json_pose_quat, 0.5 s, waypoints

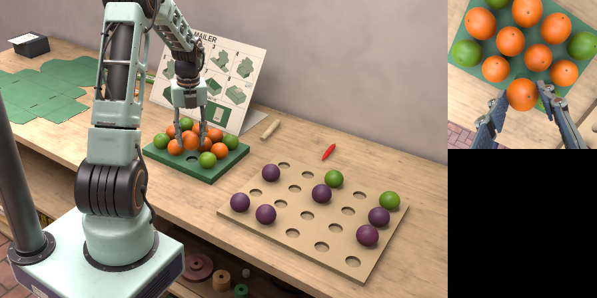R 491 182 101, 0 0 -100, 70 -71 0, 51. Base. Camera -401 -537 842, 69 46 -56, 56 -83 0
{"arm": {"position": [0.491, 0.182, 0.101], "rotation": [0.001, 0.926, 0.378, -0.001], "gripper": 0.051}, "base": [0.000, 0.000, 0.000]}

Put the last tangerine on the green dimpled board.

{"arm": {"position": [0.493, 0.183, 0.082], "rotation": [-0.003, 0.926, 0.378, -0.004], "gripper": 0.048}}
